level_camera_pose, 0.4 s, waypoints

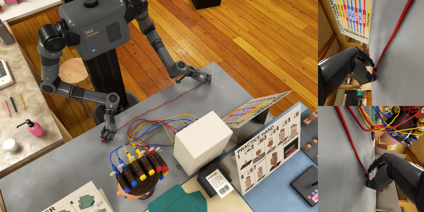R -318 1178 541, -58 64 -50, 49 -20 -84, 11, tips 16 27 123, 25 66 124, 6 44 75, -13 40 67. L 293 1178 951, 62 65 44, -70 21 68, 11, tips 16 -27 124, 25 -66 124, 6 -44 74, -13 -40 67. Camera 1196, -1 84 54, 100 1 0
R420795385442564450549480416011t500500500i500500500m500500500r500500500 L573794488562565544430521568011t500500500i500500500m500500500r500500500

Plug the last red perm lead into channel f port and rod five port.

R420795385443565450551480416005t501505501i500496500m500499499 L573795488562565544430521568004t501494500i499504500r500500499
